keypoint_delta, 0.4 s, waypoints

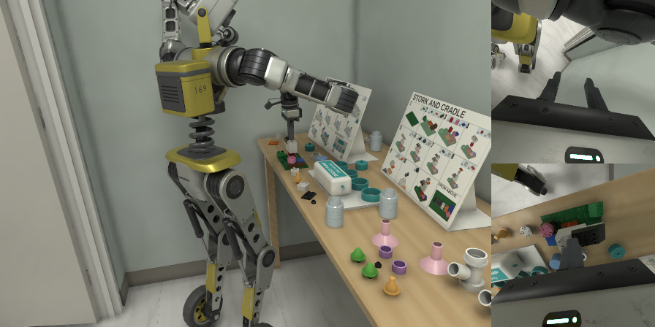R 145 440 1410, 0 100 0, -12 0 99, 0. L -195 201 1499, -62 78 -6, -57 -39 72, 46. Base. Camera 552, -3 36 93, 100 9 0

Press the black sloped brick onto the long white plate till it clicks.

R501486500499500500499500500 L500500500 B500500500
